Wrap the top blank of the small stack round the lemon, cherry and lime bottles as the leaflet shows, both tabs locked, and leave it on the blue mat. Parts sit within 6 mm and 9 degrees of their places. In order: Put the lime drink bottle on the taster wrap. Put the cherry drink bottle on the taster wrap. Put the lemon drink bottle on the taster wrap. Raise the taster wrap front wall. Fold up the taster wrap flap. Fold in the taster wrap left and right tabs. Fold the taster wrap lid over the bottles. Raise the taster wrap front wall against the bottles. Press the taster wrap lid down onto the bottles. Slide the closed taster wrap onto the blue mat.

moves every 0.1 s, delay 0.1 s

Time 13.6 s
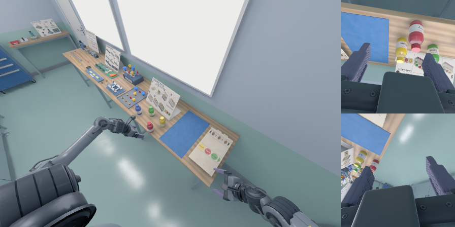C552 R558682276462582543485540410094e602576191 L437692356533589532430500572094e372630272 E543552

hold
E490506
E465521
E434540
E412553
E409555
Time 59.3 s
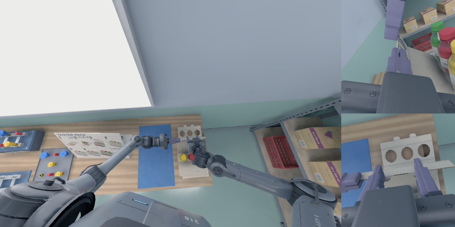C569 R532696282496580560600500507054e612616219 L512699278600500507506560420001e406650227 E515569

R501513483
R501515481
R501514485 L499496504
R500507494
R500505497
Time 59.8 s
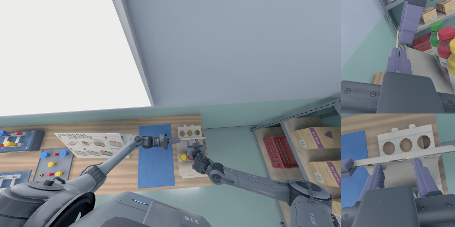C569 R533701275496580560600500508054e611617218 L512699278600500507505560420001e406650227 E515569

R499505501
R499507504
R499508506
R500504507e498500505
R500499509
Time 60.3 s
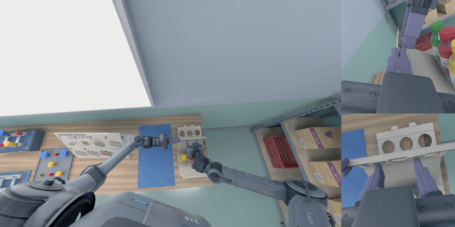C569 R533704276496580560600500508054e610618218 L512699278600500507506560420001e406649227 E515569

R500498507
hold
hold
hold
hold
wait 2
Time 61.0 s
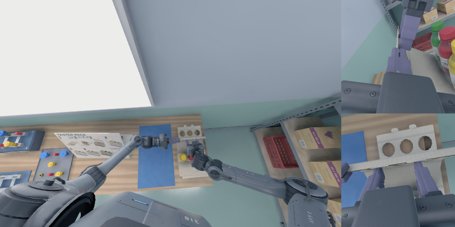C569 R533704278496580559600500507054e610618219 L512699278600500508506560420001e406649226 E515569

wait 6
R500499500
R500500494
R501500487
R502493479
R502485477
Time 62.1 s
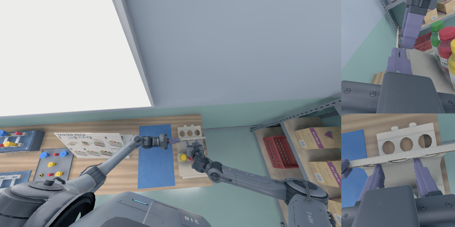C569 R533704275496580560600500508054e610618218 L512699278600500507506560420001e406649226 E515569

R502488486
hold
hold
R500500500
hold
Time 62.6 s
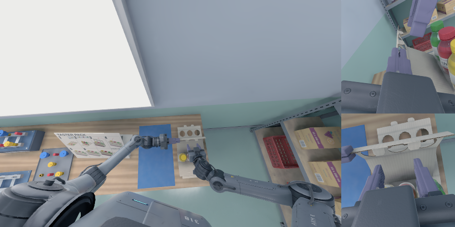C569 R533700269496580560600500508054e612616216 L512699278600500507506560420001e406649226 E515569

hold
R500495490503494496460 L501497488512500500500
R501490479505488491460e497506497 L502495476523500501500
R501489473505487490460e496513484 L503496470525500502500
R502489473506487489460e496516475 L503498471525500502500
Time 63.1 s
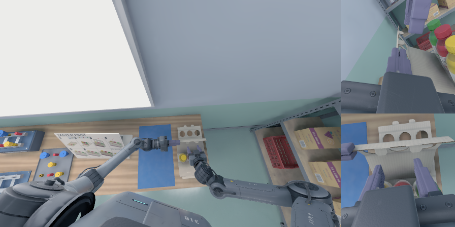C569 R533697265495578562598493517050e612617216 L512698273600500508505573432001e404649223 E515569

R503490475507487489464e496514472 L503500472526500502500
R503493475506487489500e498511471 L503502473526500501500
R503495475506487489500e499508471 L503505473525500501500
R503497476506487489500e500506471 L503506474525500502500
R502501476506487489500e501503471 L503507475526501502500
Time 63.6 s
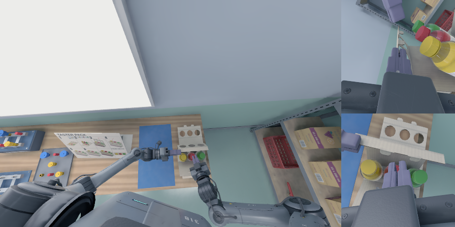C569 R534693250493572569587471539000e611623201 L514699257600500508502597474001e399647216 E515569

R501503476506487489500e501502472 L502508479526501502500
R502505476506487490500e502499474 L501506497524501502500
R502507475506486490500e502497476 L500504516521501502500
R502509477506486490500e501496478 L499503527521501502500
R501510477505487490500e500497479 L499504527521501502500
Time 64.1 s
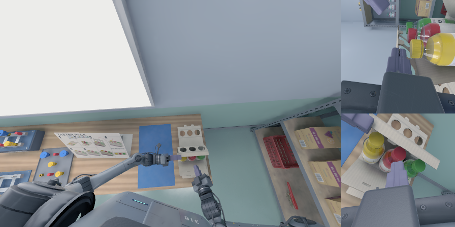C569 R535695236489566574567450555000e611623186 L514702253600500508498598520001e397646218 E515569

R501511476505487489500e499497480 L498506526521500502500
R501511476506487490500e499497481 L498507525518500501500
R502511477506487490500e500497483 L499503520501500500500
R502511477505487490500e499498487 L499499512483500499500
R501512477505487490500e498498489 L499498508475500499500
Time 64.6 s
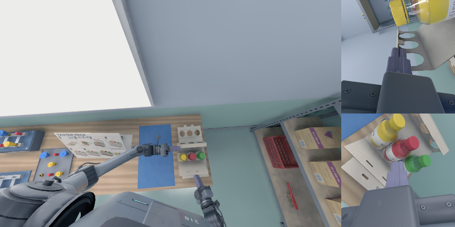C569 R536701223482561577539432562000e611622175 L513704266600499508497589546001e399647229 E515569

R501514479505488491500e497499488 L499498509474500499500
R500516484504490492500 L499498510475500498500
R500518488503491493500 L499499510475500498500
R500521493502493495500 L499499511475500498500
R500525497502495496500 L499499511474500498500
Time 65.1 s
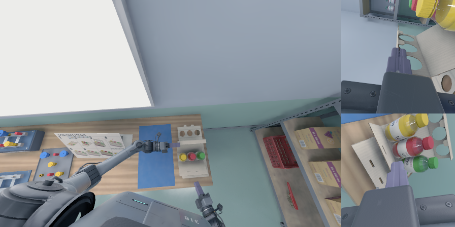C569 R536709213475558578513422562000e609623171 L513703271600500507500600499001e402648229 E515569

R499528503501497498500 L499499512474499498500
R499530507500499499500 L499500514475499498500
R499532510 L498501515475500498500
R499530510 L498502515475500498500
R500518506 L498503515475499498500
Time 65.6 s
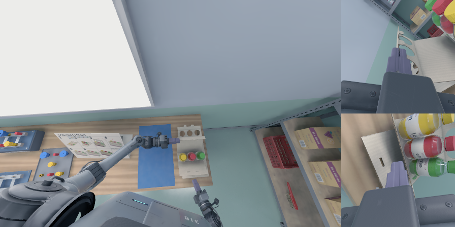C569 R536725215473557578507421560000e601631172 L512703279600500507504587451001e406649231 E515569

L499504515475499498500
L499505515475500498500
R500500500 L499505516474500498500
L499506516474500498500
L499507514476500498540
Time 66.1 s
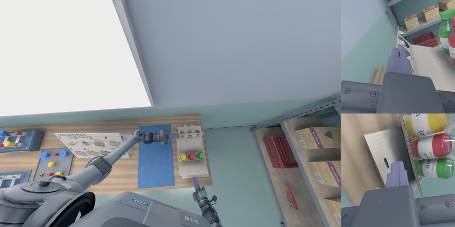C569 R536730217474557578507421561000e599633173 L511705288600500508506552415001e412650237 E515569

L499504509486500498540
L500501502496500499540
L500500499500500500540
L500500500500500500540
hold
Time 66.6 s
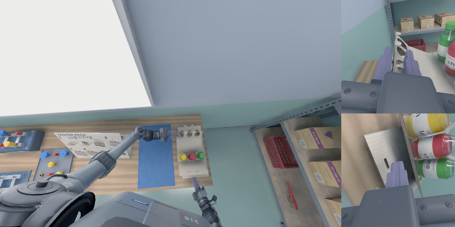C569 R536730217474557578507421561000e599633173 L511707291600500507507531405031e416649242 E515569

hold
hold
L500500500499500500500
L500503501490500499500
L499506502480500498500
